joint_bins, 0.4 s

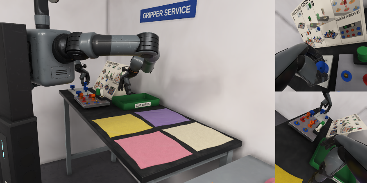R joints 66 80 -82 106 -61 39 132, 488 -136 147, -1 1 -100, 34 94 1, 96, tips 17 -13 122, 29 106 123, 6 107 125, -18 107 121. L joints 2 33 -11 125 9 -88 43, 520 303 120, 1 0 -100, -95 -32 -1, 31, tips 16 -22 123, 26 -69 125, 6 -69 125, -14 -43 56. Torso joints 718. Base. Camera -471 -973 452, 77 59 -24, 62 -79 4

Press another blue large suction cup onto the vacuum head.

128 127 128 128 128 128 128 255 128 128 128 128 128 128 128 128 128 128 128 128 125 122 102 131 107 129 145 40 128 128 128 128 128 128 128 128 128 128 128 128 129 128 128 128
